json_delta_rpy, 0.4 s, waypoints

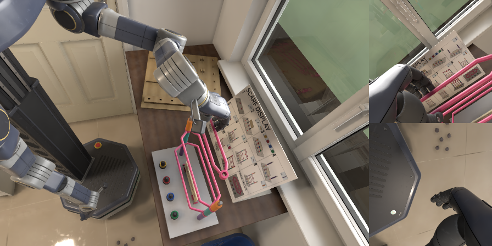R 66 -224 464, -81 12 -58, 50 -38 -78, 96, tips 15 -12 123, 21 106 124, 4 106 125, -13 107 122, -28 104 102. L 559 -9 1147, -1 -2 -100, -91 -42 1, 39, tips 15 -19 124, 21 -73 126, 4 -74 125, -12 -73 122, -28 -70 110. Base. Camera 496 -329 1656, -1 53 -85, 97 22 12

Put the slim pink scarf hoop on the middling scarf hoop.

{"right": {"position": {"x": -0.1, "y": -0.8, "z": -0.2}, "rotation": {"roll": 0.0, "pitch": -0.1, "yaw": 0.0}, "thumb": {"thumb_x": 0.0, "thumb_y": 0.1, "thumb_z": 0.0}}, "left": {"position": {"x": 11.4, "y": -56.1, "z": -28.4}, "rotation": {"roll": 0.2, "pitch": -0.4, "yaw": 1.2}, "grip": 0.26, "thumb": {"thumb_x": 0.6, "thumb_y": -11.7, "thumb_z": -2.1}, "index": {"index_x": -0.2, "index_y": 7.6, "index_z": -1.2}, "middle": {"middle_x": 0.0, "middle_y": 2.5, "middle_z": -0.3}, "ring": {"ring_x": 0.5, "ring_y": 3.0, "ring_z": -1.0}, "little": {"little_x": 0.1, "little_y": 0.1, "little_z": 0.0}}}
